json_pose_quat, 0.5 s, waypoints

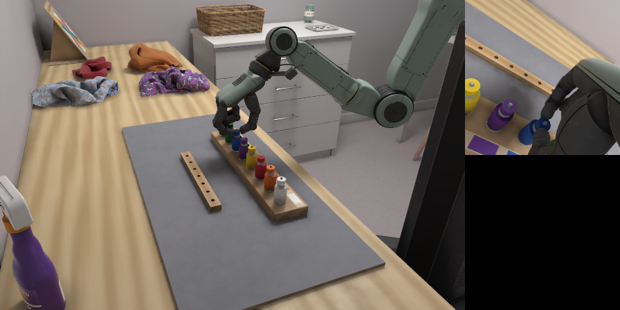R 584 -110 75, 1 5 -100, 100 -3 1, 6, tips 22 38 128, 24 73 130, 8 54 75, -14 52 67. Camera 867 746 512, -26 -83 -48, -95 30 0
{"arm": {"position": [0.584, -0.110, 0.075], "rotation": [0.015, -0.716, -0.697, -0.021], "gripper": 0.006, "thumb": [0.022, 0.038, 0.128], "index": [0.024, 0.073, 0.130], "middle": [0.008, 0.054, 0.075], "ring": [-0.014, 0.052, 0.067]}}

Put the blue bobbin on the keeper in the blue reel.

{"arm": {"position": [0.584, -0.110, 0.087], "gripper": 0.016, "thumb": [0.022, 0.030, 0.128], "index": [0.023, 0.083, 0.130], "middle": [0.008, 0.053, 0.087], "ring": [-0.014, 0.049, 0.078]}}
